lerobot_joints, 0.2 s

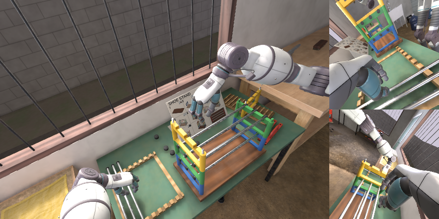R joints 76 26 -55 107 81 -78 -13, 597 95 401, 0 5 -100, 11 99 4, 18, tips 22 40 153, 33 78 154, 9 79 154. L joints 72 56 -82 55 128 -72 -106, 665 507 68, 0 -4 -100, 0 100 -4, 18, tips 21 -38 153, 33 -77 155, 9 -77 155. Torso joints 542. Base. Camera 211 444 918, 68 -30 -67, -51 -85 -13
{"right_j1.pos": 75.8, "right_j2.pos": 25.9, "right_j3.pos": -55.4, "right_j4.pos": 107.0, "right_j5.pos": 80.6, "right_j6.pos": -78.1, "right_j7.pos": -13.3, "right_grip.pos": 15, "right_thumb_x.pos": 21.6, "right_thumb_y.pos": 39.9, "right_thumb_z.pos": 152.7, "right_index_x.pos": 33.5, "right_index_y.pos": 78.3, "right_index_z.pos": 154.1, "right_middle_x.pos": 8.8, "right_middle_y.pos": 78.8, "right_middle_z.pos": 154.0, "left_j1.pos": 72.4, "left_j2.pos": 56.1, "left_j3.pos": -82.1, "left_j4.pos": 55.4, "left_j5.pos": 127.9, "left_j6.pos": -72.2, "left_j7.pos": -106.5, "left_grip.pos": 15, "left_thumb_x.pos": 21.3, "left_thumb_y.pos": -38.3, "left_thumb_z.pos": 153.4, "left_index_x.pos": 33.5, "left_index_y.pos": -76.8, "left_index_z.pos": 155.0, "left_middle_x.pos": 8.8, "left_middle_y.pos": -77.1, "left_middle_z.pos": 154.5, "t1.pos": 541.8, "forward.pos": 0.0, "left.pos": 0.0, "turn_left.pos": 0.0}

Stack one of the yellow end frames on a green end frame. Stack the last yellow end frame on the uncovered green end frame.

{"right_j1.pos": 73.6, "right_j2.pos": 31.7, "right_j3.pos": -53.3, "right_j4.pos": 109.3, "right_j5.pos": 79.3, "right_j6.pos": -77.0, "right_j7.pos": -11.0, "right_grip.pos": 14, "right_thumb_x.pos": 21.6, "right_thumb_y.pos": 41.9, "right_thumb_z.pos": 152.7, "right_index_x.pos": 33.5, "right_index_y.pos": 77.3, "right_index_z.pos": 154.1, "right_middle_x.pos": 8.8, "right_middle_y.pos": 77.3, "right_middle_z.pos": 153.8, "left_j1.pos": 71.5, "left_j2.pos": 55.1, "left_j3.pos": -81.7, "left_j4.pos": 53.8, "left_j5.pos": 127.5, "left_j6.pos": -71.8, "left_j7.pos": -107.5, "left_grip.pos": 16, "left_thumb_x.pos": 21.2, "left_thumb_y.pos": -38.5, "left_thumb_z.pos": 153.4, "left_index_x.pos": 33.5, "left_index_y.pos": -76.8, "left_index_z.pos": 155.1, "left_middle_x.pos": 8.8, "left_middle_y.pos": -76.8, "left_middle_z.pos": 154.5, "t1.pos": 542.0, "forward.pos": 0.0, "left.pos": 0.2, "turn_left.pos": 0.0}
